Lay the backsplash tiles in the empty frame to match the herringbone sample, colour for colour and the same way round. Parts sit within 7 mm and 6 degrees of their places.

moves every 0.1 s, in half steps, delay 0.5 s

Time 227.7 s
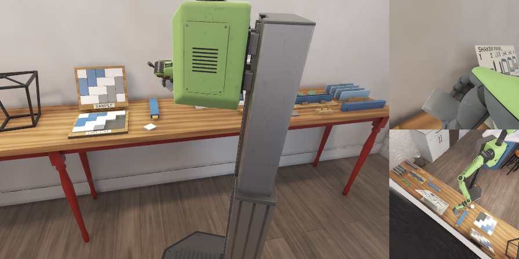C530 R463616584477585547564477573045t515517624i524577625m506577625r490543557e524568512

R496498498 B500500540
B500500550
R497498497 B500500558
R497498497500500500500 B500500566
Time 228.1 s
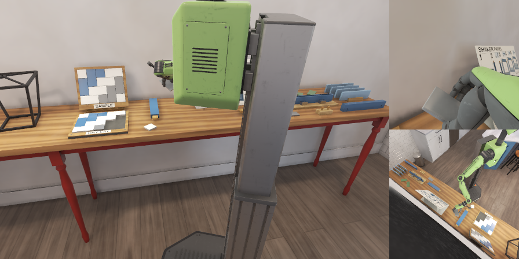C530 R461616583476585547564477574045t515517624i524577625m506577625r490543557e522568512

B500500572
B500500576
B500500578
B500500580
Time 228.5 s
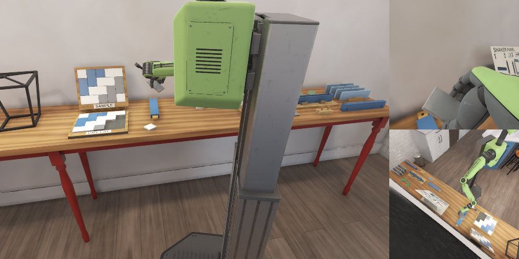C530 R438616573470585544554477581045t515517624i524577625m506577625r490543557e506568510

R500498497500498500500 B500500579
B500500576
R500498500 B500500571
B500500565
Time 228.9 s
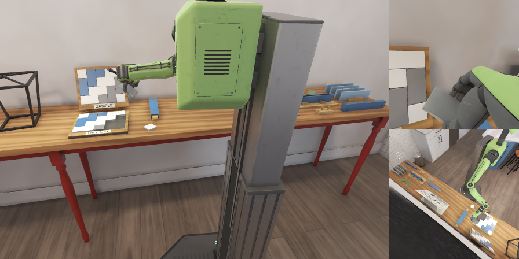C530 R401616550461585536535477591045t515517624i524577625m506577625r490543557e481569503

B500500558
B500500549
R503500500 B500500538
B500500527
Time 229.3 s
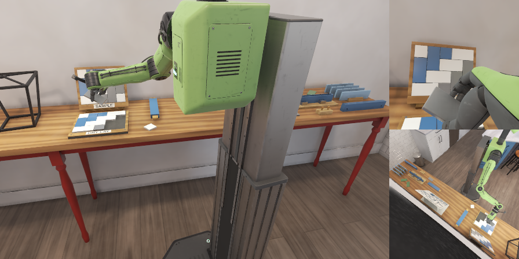C530 R369616517454585526513477597045t515517624i524577625m506577625r490543557e458568490

R503500503 B500500515
R501498504500502500500
hold
hold
